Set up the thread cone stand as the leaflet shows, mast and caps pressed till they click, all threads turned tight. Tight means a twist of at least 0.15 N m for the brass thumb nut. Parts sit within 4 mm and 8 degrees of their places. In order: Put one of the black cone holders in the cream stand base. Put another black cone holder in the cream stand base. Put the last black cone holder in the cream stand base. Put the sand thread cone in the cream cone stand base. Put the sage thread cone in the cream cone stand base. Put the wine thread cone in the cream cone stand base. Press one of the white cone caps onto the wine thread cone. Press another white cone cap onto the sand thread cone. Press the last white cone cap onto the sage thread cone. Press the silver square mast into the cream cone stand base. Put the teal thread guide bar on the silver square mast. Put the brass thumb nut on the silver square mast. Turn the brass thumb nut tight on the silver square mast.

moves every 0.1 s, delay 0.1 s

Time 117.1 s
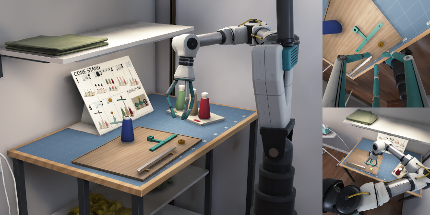C517 R519658731489596473596503472040t500473699i523513699m478513700e598584801

R472527432487512504500
R473528433487512504500
R474528434488512504500
R478525442489510504500
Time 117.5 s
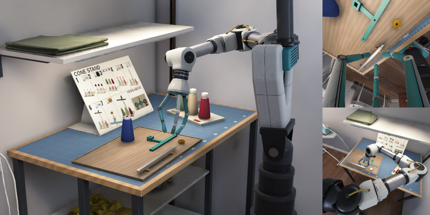C517 R511665713483592464592502461040t500473699i523513699m477513700e588588798

R482520453492509504500
R489512469494506503500
R494506483
hold
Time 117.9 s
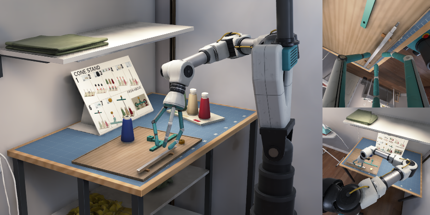C517 R505672696476587457587500451040t500473699i523513699m478513700e578596794

hold
hold
hold
Rt500498500i488493500m511494500
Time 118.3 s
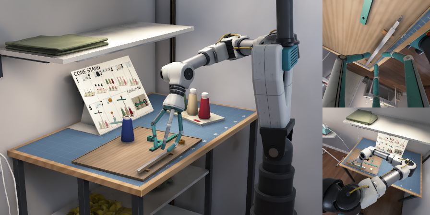C517 R504673695475586456587500451040t500473699i523513699m478513700e578596794

hold
Rm509495500
hold
hold
